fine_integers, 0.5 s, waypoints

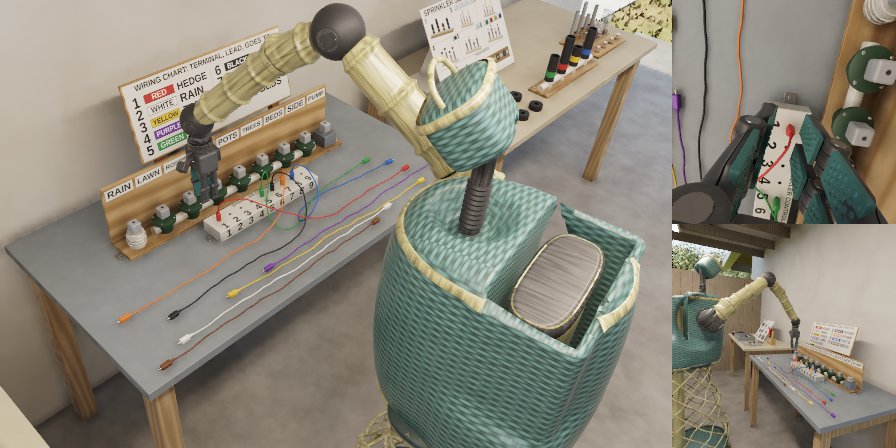R 831 -89 184, 0 -3 -100, 96 -28 0, 25. Base. Camera -267 944 1355, 41 -64 -65, -82 -58 5
83112,-8887,18423,24940,18787,-285,2495,0,0,0

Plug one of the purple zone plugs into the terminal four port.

71962,-10312,16226,25060,23657,7094,2495,-2,2,7
